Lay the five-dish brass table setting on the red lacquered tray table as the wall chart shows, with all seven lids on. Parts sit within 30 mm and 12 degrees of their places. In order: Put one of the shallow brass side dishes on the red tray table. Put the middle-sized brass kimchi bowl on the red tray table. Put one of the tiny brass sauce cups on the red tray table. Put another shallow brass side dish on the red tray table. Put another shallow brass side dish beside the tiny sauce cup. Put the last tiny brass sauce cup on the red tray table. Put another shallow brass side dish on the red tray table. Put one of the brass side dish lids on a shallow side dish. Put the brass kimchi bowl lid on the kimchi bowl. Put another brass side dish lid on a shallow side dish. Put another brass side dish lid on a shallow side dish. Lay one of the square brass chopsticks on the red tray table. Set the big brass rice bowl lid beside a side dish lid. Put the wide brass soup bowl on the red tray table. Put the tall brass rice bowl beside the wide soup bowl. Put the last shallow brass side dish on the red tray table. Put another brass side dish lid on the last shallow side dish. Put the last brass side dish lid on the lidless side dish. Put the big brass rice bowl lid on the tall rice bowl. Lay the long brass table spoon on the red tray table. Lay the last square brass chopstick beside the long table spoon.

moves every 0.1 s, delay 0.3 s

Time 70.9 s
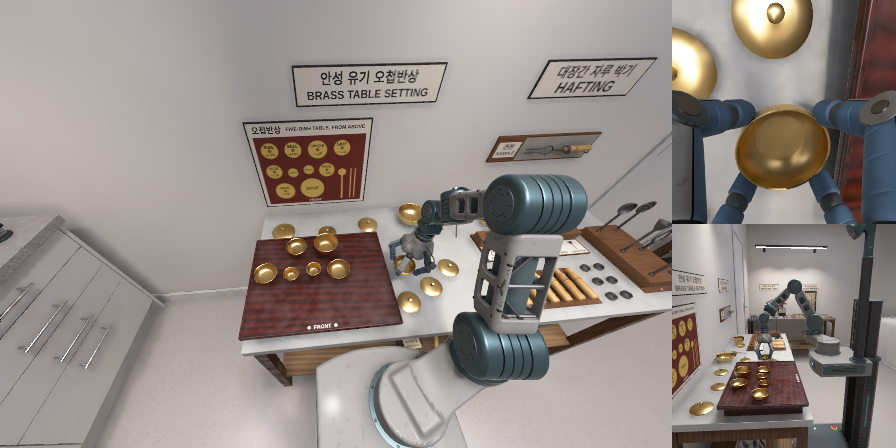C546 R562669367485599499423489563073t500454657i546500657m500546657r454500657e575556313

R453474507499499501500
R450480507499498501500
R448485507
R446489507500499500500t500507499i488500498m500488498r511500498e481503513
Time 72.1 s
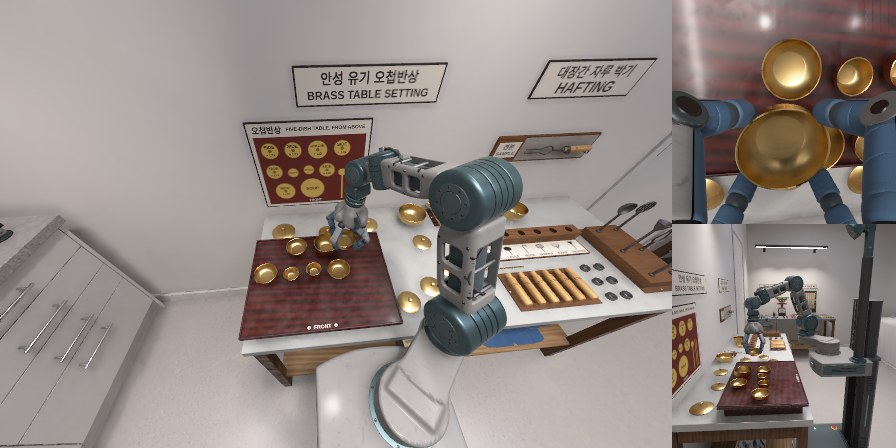C546 R502646375485599498421490560073t500454657i546500657m500546657r454500657e548556322

R447508507t500506499r510500498
R446510507
R447511507501499500500
R448514507
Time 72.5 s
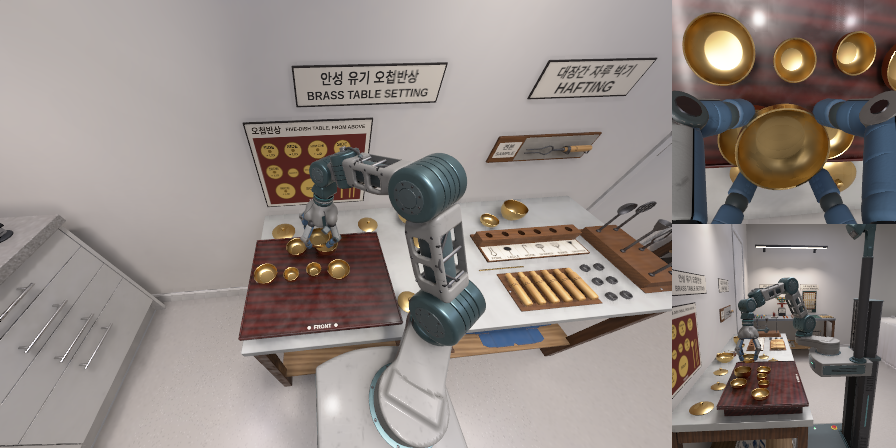C546 R479648377485599497420490559073t500454657i546500657m500546657r454500657e532560331

R449517507e460524516
R450521506500499501500
R453525506
R460529505501499501500
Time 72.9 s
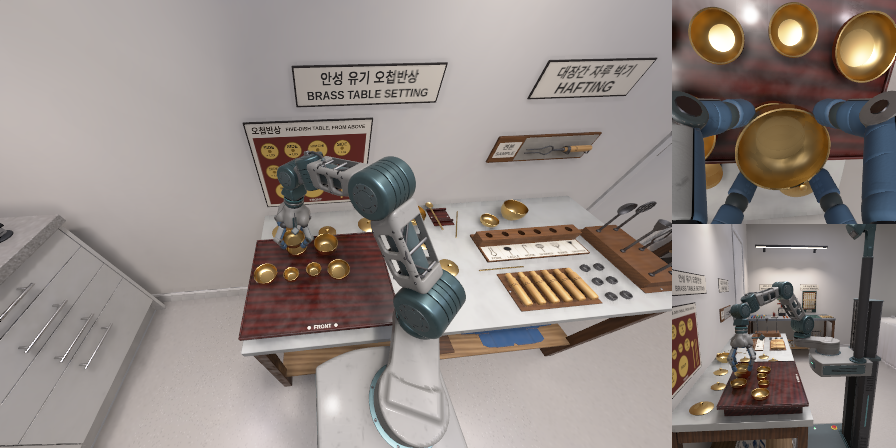C546 R457654380486599497419490558073t500454657i546500657m500546657r454500657e515568338

R471531504
R484527503
R494520502
R500512501t500503499i495500499m500495499r505500499
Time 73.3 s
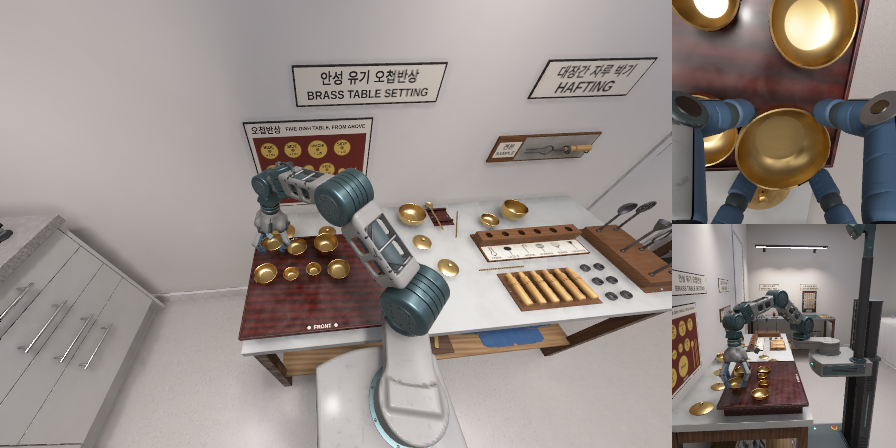C546 R439665382486599497418490557073t500454657i546500657m500546657r454500657e500578343

Rt500501500i501500500m500501500r501500500
R501501499t500498500i502500500m500502500r498500500
Rt500496500i504500500m500504500r496500500
Rt500491500i508500500m500508500r491500500
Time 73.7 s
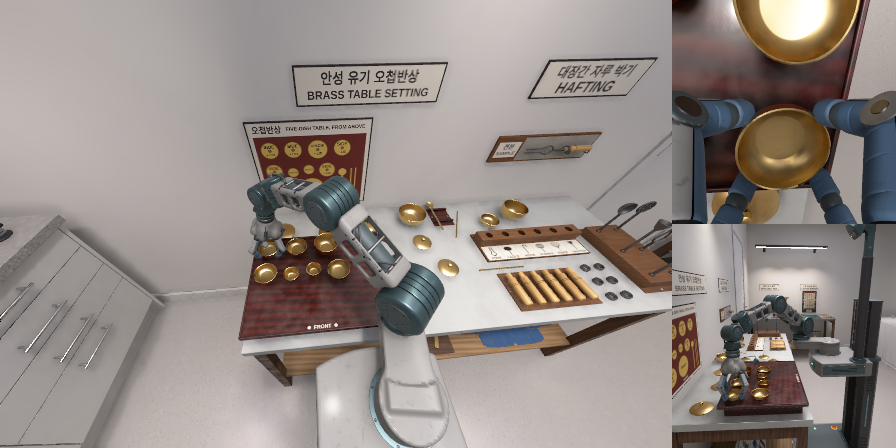C546 R435672383485599497418489557074t500454657i547500657m500547657r454500657e498581344

hold
Rm500505500
R500498501
R501489501
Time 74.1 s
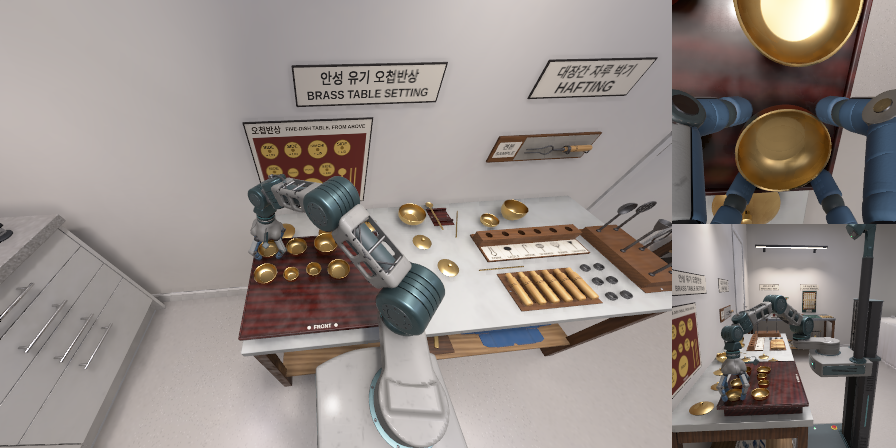C546 R436672383485599498418489557086t500448657i552500657m500552657r448500657e498581344

R504479501
R517471502
R531468505500500499500t500506500i494500500m500494500r506500500
R543474507t500512500i488500500m500488500r512500500
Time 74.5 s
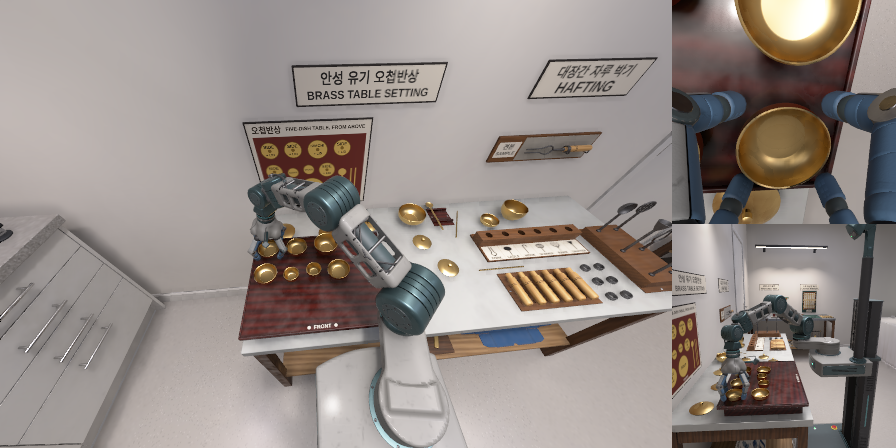C546 R436669383485599498418489557092t500444657i555500657m500555657r445500657e499579343

R549483507500500498500t500512500i488500500m500488500
R553490508t500512500i488500500m500488500r512500500
R554494508500501498500t500511500i488500500m500488500r511500500
R555497509499501498500t500511500i488500500m500488500r511500500e535492497
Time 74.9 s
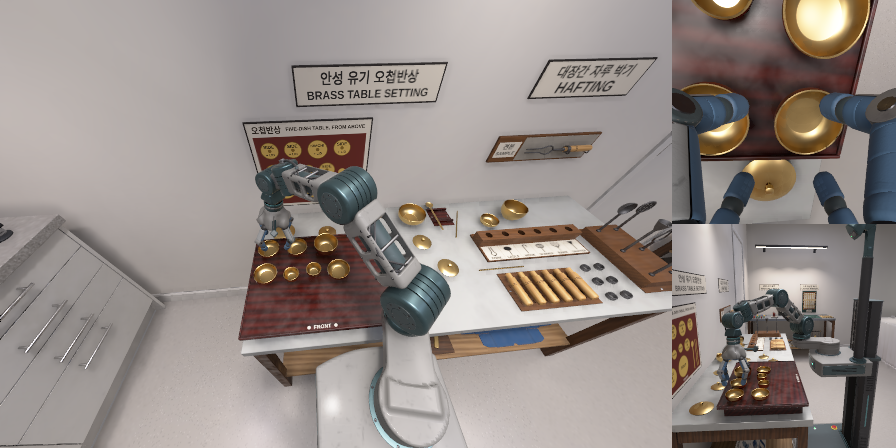C546 R450658385486599498418489557077t500452657i549500657m500548657r451500657e512571341

R554500508499500498500t500511500i488500500m500488500r511500500e533495498
R554501508500500498500t500511500i488500500m500488500r511500500e532495496
R554502508t500504500i495500500m500495500r510500500
R554503509500501498500t500504500i495500500m500495500r504500500
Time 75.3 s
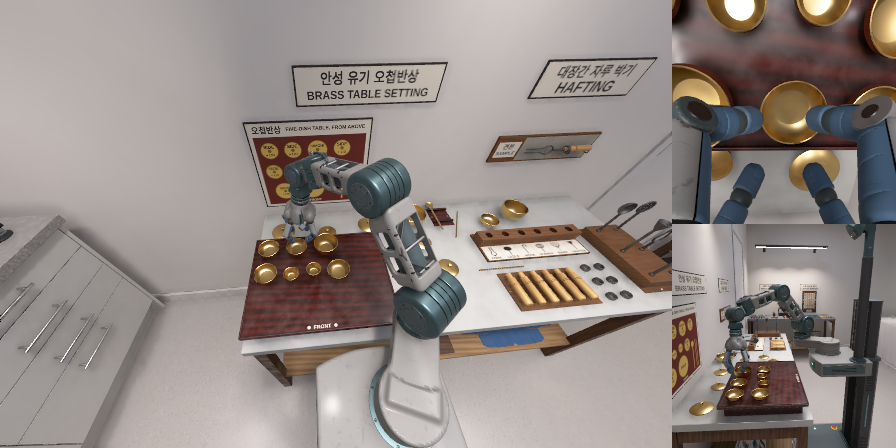C546 R472656389488599498419491557050t500466657i535500657m500535657r464500657e527567339

R554505509500501498500t500500501i499500500m500499500
R554506509500501498500t500504499i495500498m500495498r503500498
R554506508500500498500t500502500i498500500m500498500r502500500
R554506508500500498500t500504498i494500498m500494498r506500498
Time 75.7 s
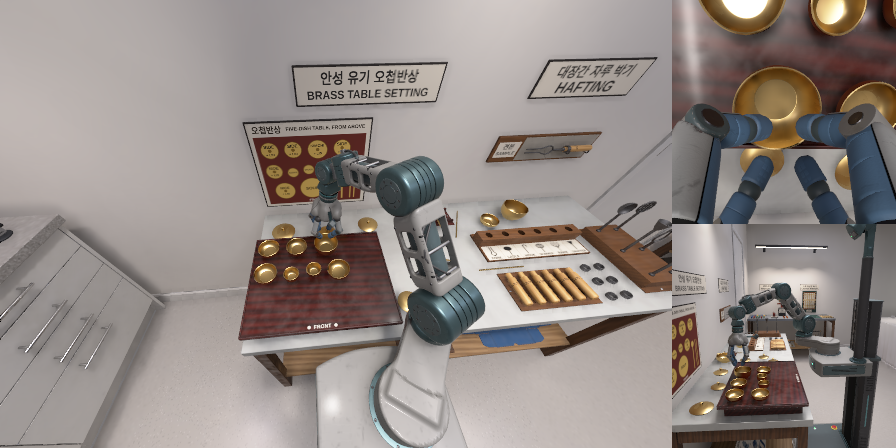C546 R495657393490600499419493558034t500474657i527500657m500526657r473500657e539565337

R554507509500501498500t500507497i489500496m500489496r511500496
R553508509500501498500t500501500i499500500m500499500r501500500
R553509508t500497502i504500502m500504502r497500502
R553509508501500498500
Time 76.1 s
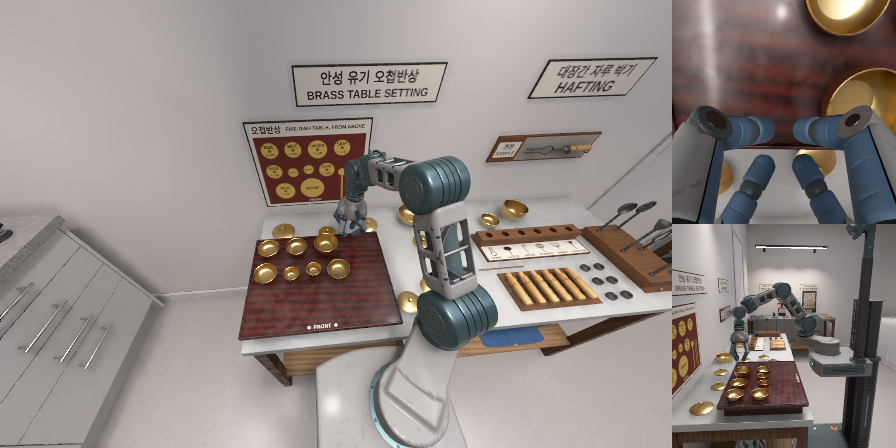C546 R518660396492600499419495558026t500477656i522500656m500522656r477500656e549564337

R554509508501501498500
R553509508500501498500e524509503
R553510509
R553510509500500498500
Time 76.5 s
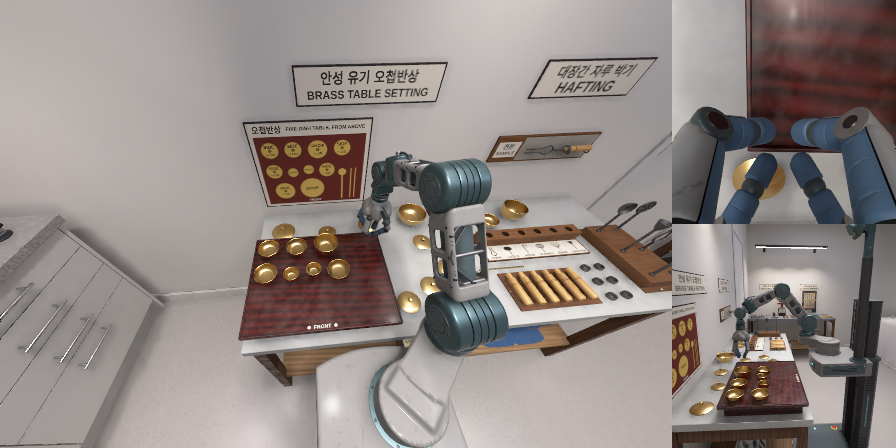C546 R540663400495600499419496559028t500476658i523500657m500523657r477500657e559566338

R553511509501500498500
R552512508501501498500
R553512508
R552513508501500498500
